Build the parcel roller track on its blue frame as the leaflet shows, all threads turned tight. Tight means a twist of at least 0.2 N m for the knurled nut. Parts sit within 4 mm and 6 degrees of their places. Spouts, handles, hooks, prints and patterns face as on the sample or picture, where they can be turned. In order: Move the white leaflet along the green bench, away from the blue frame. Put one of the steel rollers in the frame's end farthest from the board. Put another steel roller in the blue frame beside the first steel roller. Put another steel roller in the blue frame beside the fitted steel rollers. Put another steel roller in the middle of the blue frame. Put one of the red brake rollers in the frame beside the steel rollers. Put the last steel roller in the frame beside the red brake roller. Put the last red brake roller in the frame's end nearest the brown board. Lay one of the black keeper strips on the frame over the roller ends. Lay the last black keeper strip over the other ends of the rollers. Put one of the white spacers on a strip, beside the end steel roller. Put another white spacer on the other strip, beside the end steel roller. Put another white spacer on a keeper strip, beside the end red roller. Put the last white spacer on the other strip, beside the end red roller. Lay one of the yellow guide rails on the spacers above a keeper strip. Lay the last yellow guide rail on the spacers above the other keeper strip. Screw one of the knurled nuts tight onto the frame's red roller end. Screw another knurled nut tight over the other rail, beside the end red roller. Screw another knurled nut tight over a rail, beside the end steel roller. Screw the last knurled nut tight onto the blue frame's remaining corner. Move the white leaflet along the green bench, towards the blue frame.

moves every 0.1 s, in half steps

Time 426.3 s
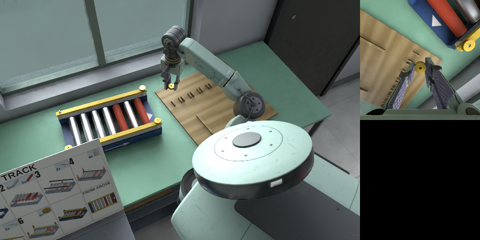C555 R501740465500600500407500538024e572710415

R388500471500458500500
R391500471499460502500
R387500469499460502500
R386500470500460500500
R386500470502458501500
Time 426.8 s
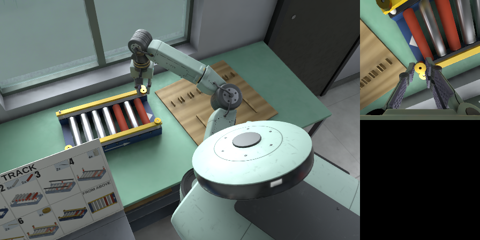C555 R472740457501600500400501502024e552709423

R389500470502458501500
R389500470501460503500
R388500471499460502500
R388500471500458500500
R387500469502458501500
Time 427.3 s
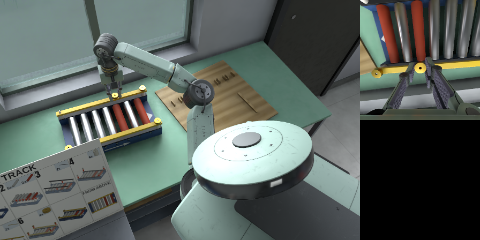C555 R443740450501600499406501465024e528709427

R386500467502458501500
R386500470502458501500
R388500471502460501500
R388500471501460503500
R386500470501464503500
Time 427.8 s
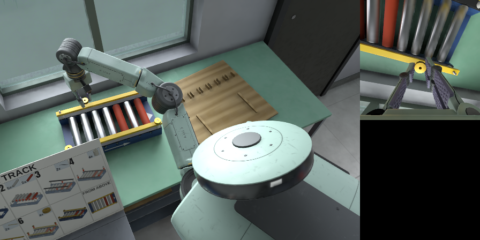C555 R414740442501600499425500434024e499710422

R383502471502470501500
R388502471502470501500
R405502475502470501500
R433502483503472502500
R460502491503478502500
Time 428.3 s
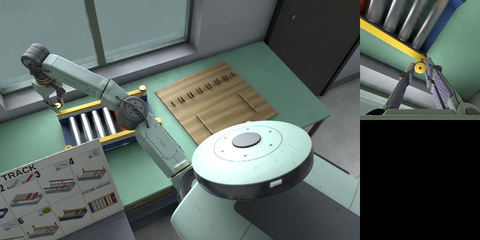C555 R391741435501600500444500417024e470710404

R481502500502484501500
R493502500500490500500
R497502501
hold
hold
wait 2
